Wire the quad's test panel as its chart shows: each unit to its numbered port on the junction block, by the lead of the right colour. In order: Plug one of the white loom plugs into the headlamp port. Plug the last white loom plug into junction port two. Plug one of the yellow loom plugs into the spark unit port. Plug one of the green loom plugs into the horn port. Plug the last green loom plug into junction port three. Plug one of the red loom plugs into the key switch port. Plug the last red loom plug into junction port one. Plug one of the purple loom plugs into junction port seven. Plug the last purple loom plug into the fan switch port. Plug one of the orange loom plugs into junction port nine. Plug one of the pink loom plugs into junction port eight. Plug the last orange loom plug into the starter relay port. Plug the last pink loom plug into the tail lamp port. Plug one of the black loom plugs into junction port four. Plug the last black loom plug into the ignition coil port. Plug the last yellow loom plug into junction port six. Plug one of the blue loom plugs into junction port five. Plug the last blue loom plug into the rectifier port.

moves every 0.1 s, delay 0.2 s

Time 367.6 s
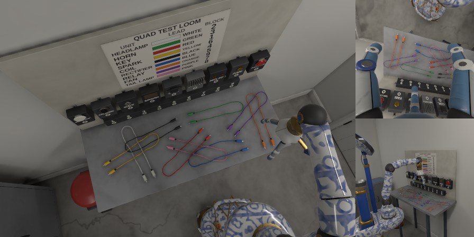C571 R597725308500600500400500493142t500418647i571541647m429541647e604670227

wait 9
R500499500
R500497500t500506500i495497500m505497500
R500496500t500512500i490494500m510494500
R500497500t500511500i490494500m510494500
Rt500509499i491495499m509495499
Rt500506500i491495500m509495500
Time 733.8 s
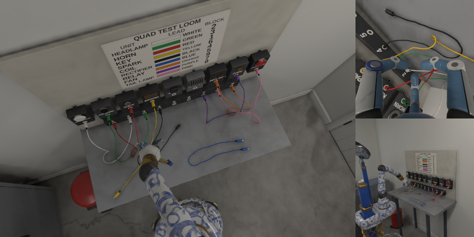C571 R471776311493582557411520459027t500479633i518511633m481511633e515684217

R508506500497540519500
R508506500498541519500e491501504
R509505500499542519500e489502503
R508504500500542518500e491502503
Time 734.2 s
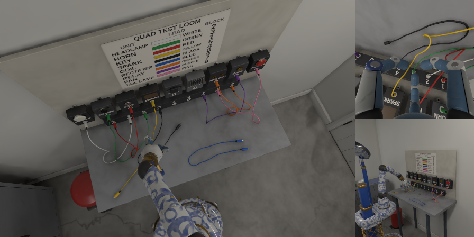C571 R475779312501584554402491517027t500479633i518511633m481511633e512684220

R509504500502543518500e491502503
R509503500504544517500e491502502
R508501500505543517500e491502502
R508501500506542517500e491502501
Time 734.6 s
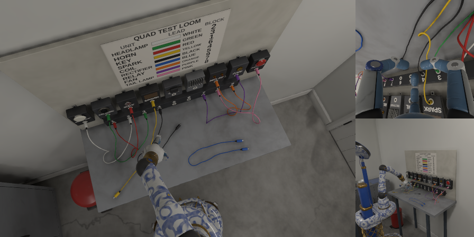C571 R479781312511586550438466571027t500479633i518511633m481511633e508685221

R508500499507542516500e490502500
R508499499509541515500e490502500
R508498499510540514500e490502499
R507497499511538513500e491502499
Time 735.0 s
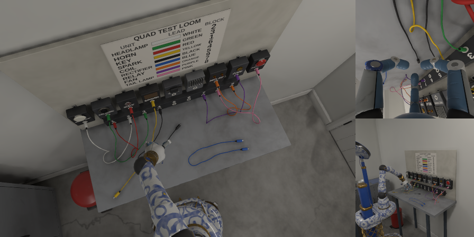C571 R483781311521585548502451587027t500479633i518511633m481511633e504686221

R506496499511536513500e491502498
R506495499512535513500e491501497
R505494499513533512500e492501497
R505494499513530511500e492502497
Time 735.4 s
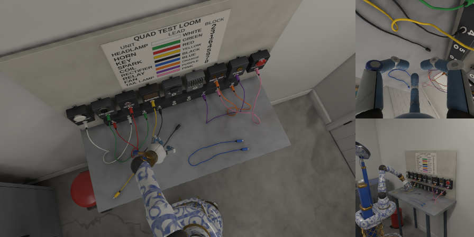C571 R486780311531583546557445561027t500479633i518511633m481511633e500687220

R505494499512528510500
R504494499512526509500
R503494499511523508500
R503495499510521507500
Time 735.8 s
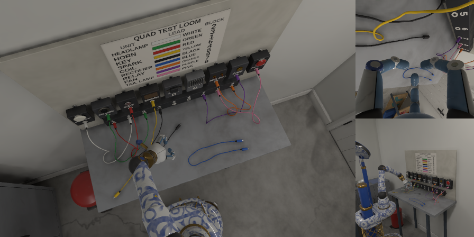C571 R488777311538580546585450518027t500479633i518511633m481511633e498687218

R503495499510519507500
R502495500509516506500
R502496500507513505500e494502496
R501497499506510504500
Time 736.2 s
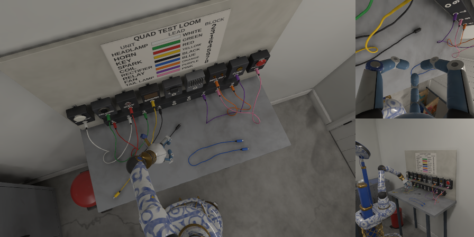C571 R490775310543578546590460483027t500479633i518511633m481511633e496687218

R500497499505507502500
R501498500503505501500
R501499500
hold
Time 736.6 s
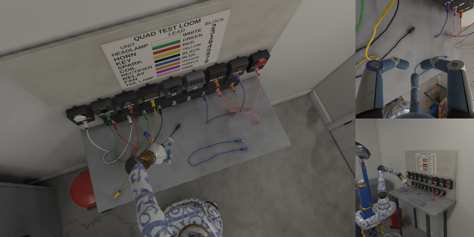C571 R490773310545577546589467468027t500479633i518511633m481511633e495688216

hold
hold
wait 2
R500510500
R500521500
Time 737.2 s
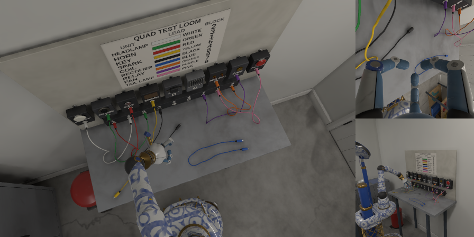C571 R491773310545576546589468467027t500479633i518511633m481511633e495688216

R500530501
R500536502500500501500
R502536511
R505531522
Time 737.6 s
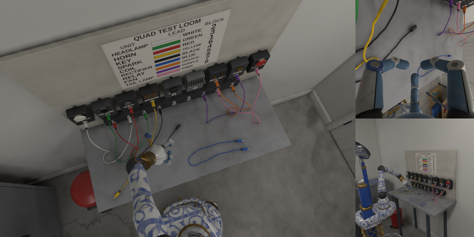C571 R491784310546576546588467467027t500479633i518511633m481511633e486692219

R507521533
R508511538
R508505534
R506503527
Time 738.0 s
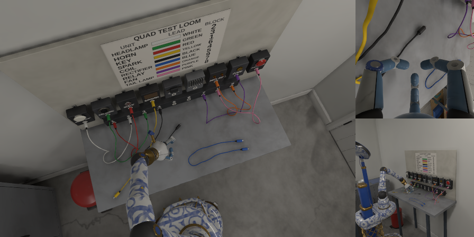C571 R493796321546577545588467466027t500479633i518511633m481511633e478700230

R503502517
R502500509
hold
hold
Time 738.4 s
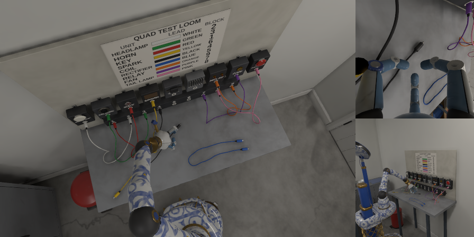C571 R495797331545577545589468467027t500479633i518511633m481511633e477703237

hold
R506502510500497500500
R512505521500494500500
R513509523500494500500
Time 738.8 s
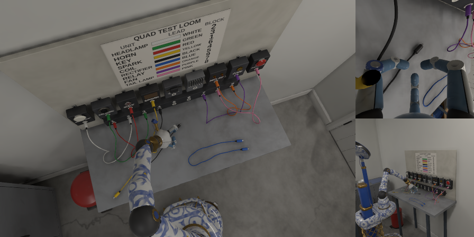C571 R495797332544577546589468467027t500479633i518511633m481511633e477703238

R510511518501495500500
R505513510501496500500
R501512503
R501510500
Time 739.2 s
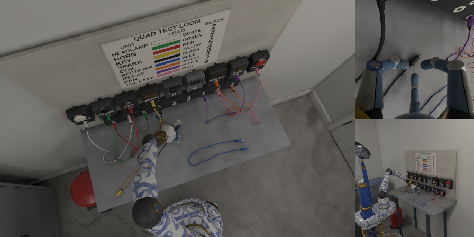C571 R500801341541577550591468474027t500479633i518511633m481511633e478706244

R500506500
hold
R501504500
Rm500499500
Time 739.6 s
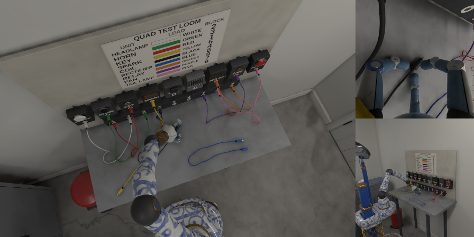C571 R500804341540577550592469475026t500480632i518511633m482511633e477707245

hold
Rt500502501i498498500m502498500
Rt500504501i496497500m504497500
R501503500i496497500
Rt500504500i495498500m504497500
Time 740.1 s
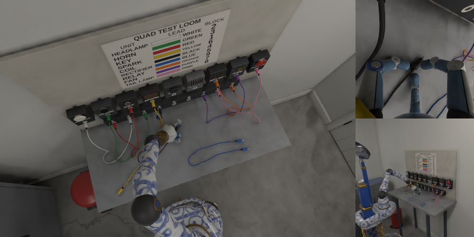C571 R499804341539577550592469475024t500481632i518510633m483511633e477707245

R502502500t500504500i495498500m504497500
Rt500504500i495497500m504497500
Rt500504500i496497500m504497500
Rt500504500i496497500m504497500
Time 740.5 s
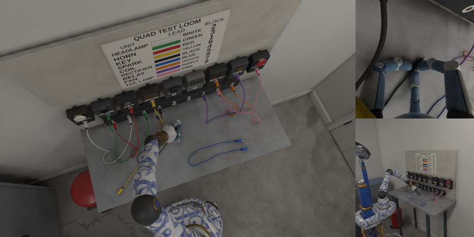C571 R500805341540577550592469475012t500486632i512507633m488508633e477707245

R501500500t500504500i500500499m500499500
R500494500t500504500
R500486500t500503497i494497496m506496495
R500478500m508495495
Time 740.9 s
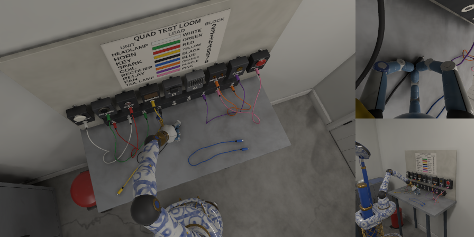C571 R500804341540577550591468475006t500490633i510506633m490506634e477707244

R500476500t500504496i493496496m509494494
R500483500
R500491500i495497497m508494494
Rt500506496
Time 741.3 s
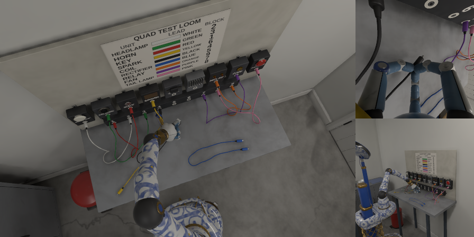C571 R500795341540576550592468475001t500490632i506503630m492506633e481703242

Rt500507496i494497496m509494493
Rt500507495m510493492
Rt500508495i493496495m511493491
R502498499
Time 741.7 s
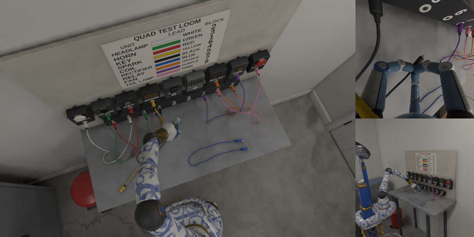C571 R500794341540576550591468475001t500490632i505503630m492506633e481702241

R508492494t500509494i491495494m512492490
R516485488i491495493m513491489
R523479483t500510493i490494493
R525476481500499502500i489494492m514490488
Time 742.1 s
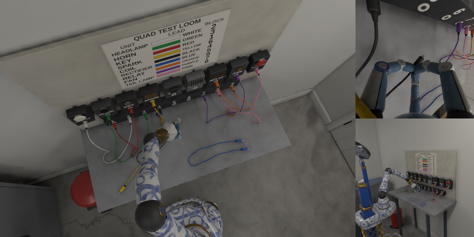C571 R502792340541576550591468475001t500491633i505503630m492506633e484699238

R520475485501496505500t500511492i489494491m515490487
R513475490502492507500t500512491i488493490m516490486
R506479496502489510500t500513491i487493489m517489485
R502482500502488511500t500513490m517489484
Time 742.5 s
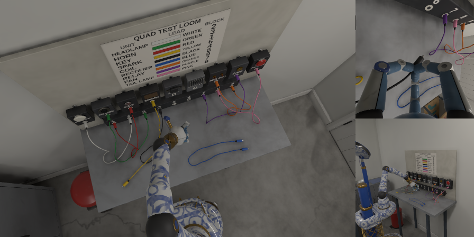C571 R511781333534577554594473480001t500490633i505503630m492506633e498690228

R500484502502488512500t500514490i486492488m518488484
R498486502503487513500t500514489i485492487m519488482
R498489503503487513500t500515488i485491486
R499490504503487513500i484491486m520487481
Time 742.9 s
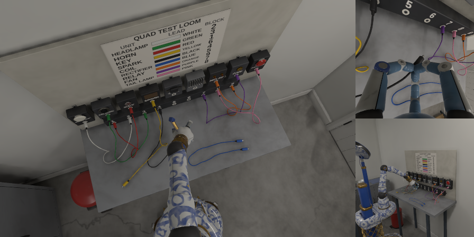C571 R511773333510579560599490497000t500491633i505503630m492506634e513685223

R498491506503487514500t500516488i484490485m520487480
R498492506503488514500t500516487i483490484m521486479
R497491507503488514500
R497491508503487515500t500517485i482489482m522486477
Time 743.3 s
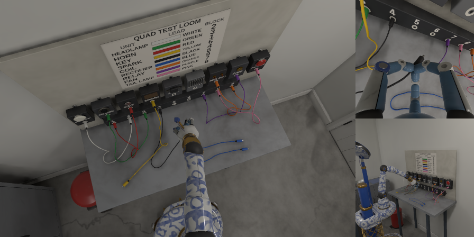C571 R510769335484576563599508515000t500491633i505503631m492506634e520685223

R497492508502488515500
R497492509502488515500t500518485i481489481m523485476
R497492510502488515500t500519484i480489480m524485475
R497492511502489515500
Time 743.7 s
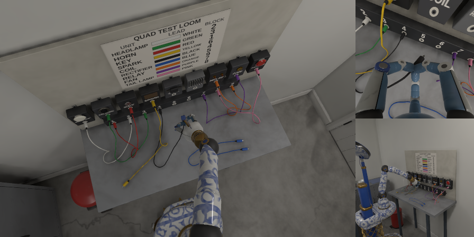C571 R508766338459568560591527532000t500491633i505503630m493506634e523686229

R496492512502489515500
R496492513502489515500e514513529
R495494516501491514500
R494496520501493511500
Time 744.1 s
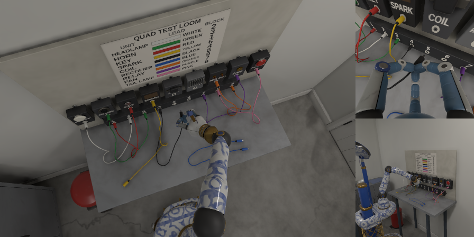C571 R506761342436555553576544547000t500491633i505503631m493506634e527691241

R491500524500496507500
R491503524500498503500
R494503517
R497502508
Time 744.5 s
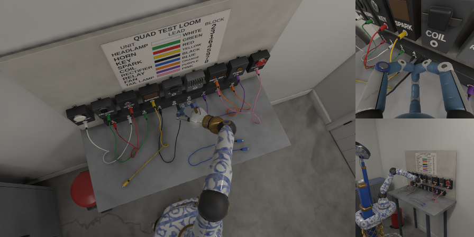C571 R503760352424546547565553553000t500491633i505503631m493506634e530697252

Rt500518485i481489482m523485476
R500500501t500514489i485491487m519487482
hold
hold
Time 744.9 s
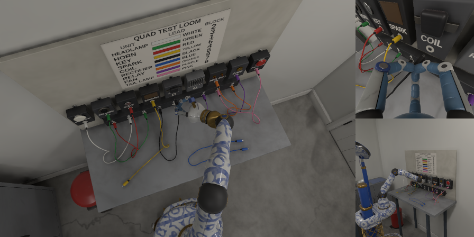C571 R501761355424545547565553554000t500491633i505503631m493506634e530699254

R499499504501499500500
R498499509501498500500
R498499511500497500500
R498499510
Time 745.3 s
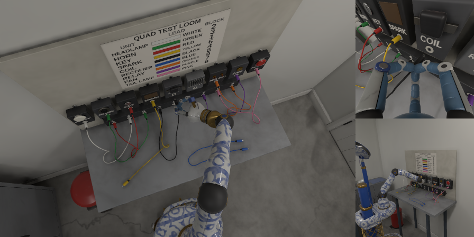C571 R501761356424545547565553555000t500491634i505503631m493506634e530700256

R499500508501499500500
R498501505
R498502503
R497502503
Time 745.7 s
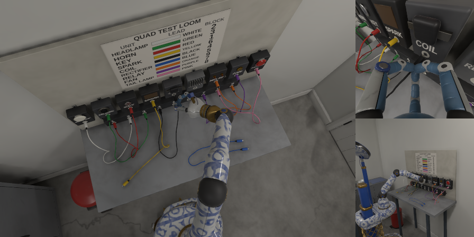C571 R500761360422545544563553557000t500491634i505503631m493506634e530703259

R498501504t500516487i483490485m521486479
R498500504t500518485i481489482m522485476
Rt500519483i480488479m524484473
hold
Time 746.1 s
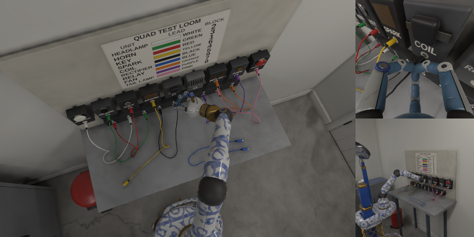C571 R500761361422544545563553557000t500491634i505503631m493506634e530703260

hold
R498500504
R498499506
R498499507
R497500507
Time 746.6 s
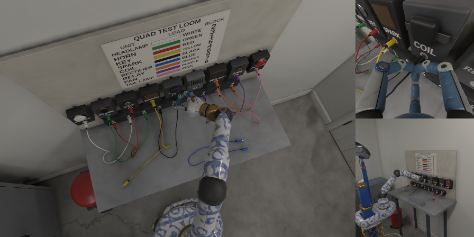C571 R500761361422545544563553557000t500491633i505503631m492506634e530703260

R497501507
hold
R498501505
R497501505
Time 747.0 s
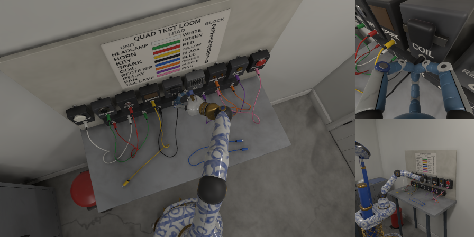C571 R500761363422545544563553557000t500491633i505503631m492506634e530704261

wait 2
R498501503
R499501500
R500501499
hold
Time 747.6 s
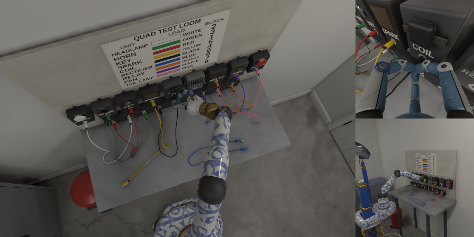C571 R500761362422544545563553557000t500491633i505503631m492506634e530704260

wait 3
Rt500517485i482490482m522486476
Rt500506492i494496492m510493487
R500500500t500493498i508504500m495501496
Rt500488500i513508502m489505498
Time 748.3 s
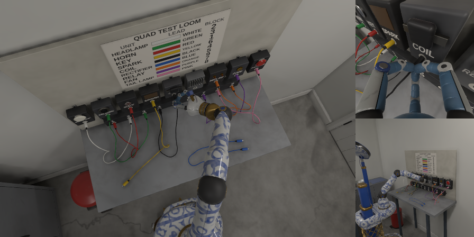C571 R500761362422544545563553557000t500491633i505503630m493506634e530704260

Rt500487503i513508504m488505501
Rt500493501m492504502
Rt500498500
Rt500501499i501501500
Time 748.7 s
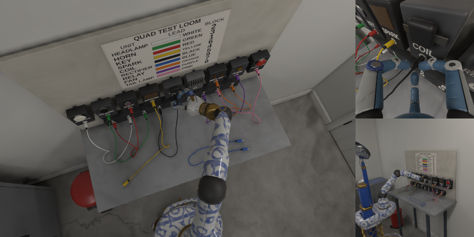C571 R500761362422545545563553557025t500478633i517510632m482510632e530704260

Rm501500500
R500499499
R502499497
R504498495
R507496494
R512494493m499500500
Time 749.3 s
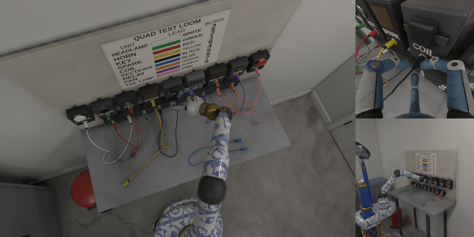C571 R500761362422545545563553557026t500479633i518511632m482511632e531703259

R515492492
R515491493
R512493495
R508496498
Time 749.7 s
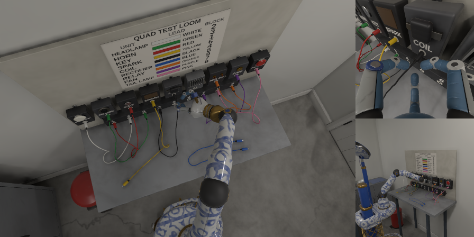C571 R505758358422544545563552557026t500479633i518511632m482510632e532701257

R503498499
hold
hold
hold
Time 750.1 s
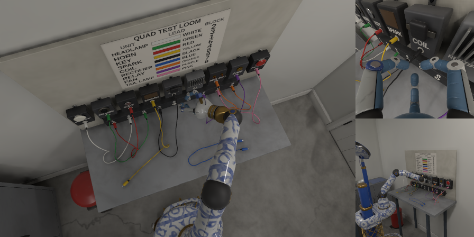C571 R508756357422545545563553557026t500479633i518511632m481511632e533701256

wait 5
R501498488496497500500
R503496474492493499500
R504495463489490498500
R503495458487489497500
R500496456486488495500
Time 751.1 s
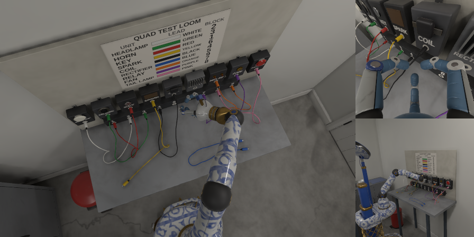C571 R509755350420548536560556557026t500479633i518511632m481511632e533699253

R496498456486488494500
R490501459486488494500
R485504461487488493500
R478508463488488491500
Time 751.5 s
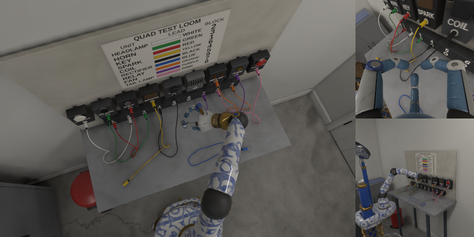C571 R508754330420559513555563555026t500479633i518511632m481511632e531695248

R471512464488489490500
R466514466489489489500
R464516467491489489500
R463517468493491490500
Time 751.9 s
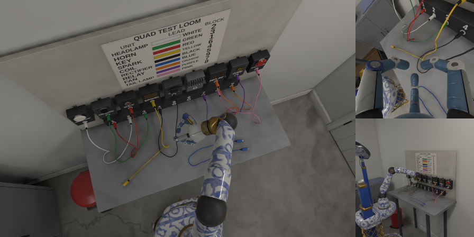C571 R498759314428569489555565552026t500479633i518511632m481511632e525692244

R462517469494492491500
R462517470495492492500
R462518472496493494500
R461521474496494495500
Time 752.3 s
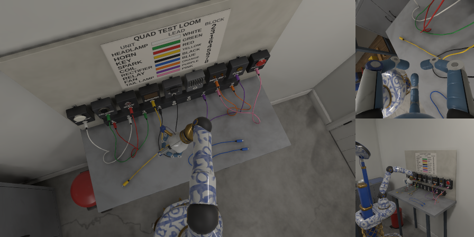C571 R482767299441577473557562554026t500479633i518511632m481511632e519690239

R461524477496494496500
R461526479496495497500
R461527482496496498500
R462529484496496499500
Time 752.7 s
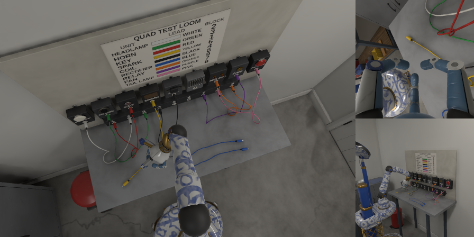C571 R465777288450579463556562555026t500479633i518511632m481511632e512691241

R465530486496496499500
R475531490497497499500
R486529494498499500500
R495519498
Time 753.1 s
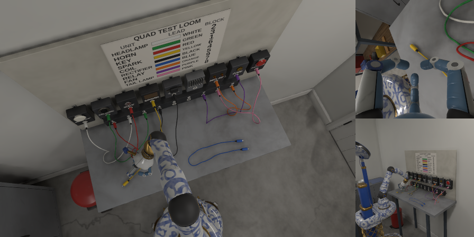C571 R449790280455577455554564555026t500479633i518511632m481511632e505697248

R499509499
hold
hold
R500500501
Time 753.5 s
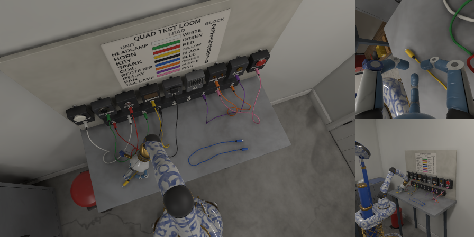C571 R447797279455576454554565554026t500479633i518511632m481511632e503699251

hold
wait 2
R494501493
R488504486500501500500
R486507485501502500500
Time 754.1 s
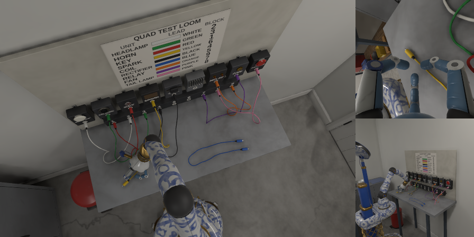C571 R446797278455576454554565554026t500479633i518511632m481511632e503698251

R489510488
R494512493500501500500
R498512498
R500510500
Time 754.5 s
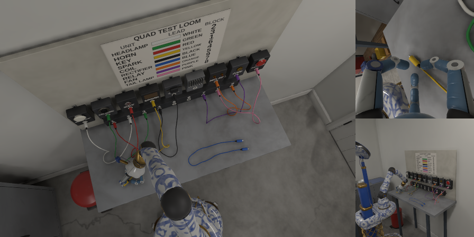C571 R441802273454577455555564553026t500479633i518511632m481511632e501698250

R500508500
hold
hold
R500503499i500502501m501502501
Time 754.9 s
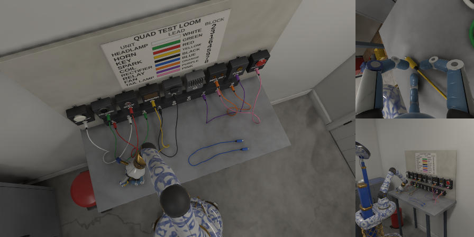C571 R441804273454577456555564553025t500479633i518509632m481509632e501699251

Ri500503502m501503501
Rt500503500i498501501m502501501
R499503499t500505500i496500501m504500501
R498503498t500505500i495499500
Rt500504500i495499500m505499500
Rt500504500i495499500m505499500
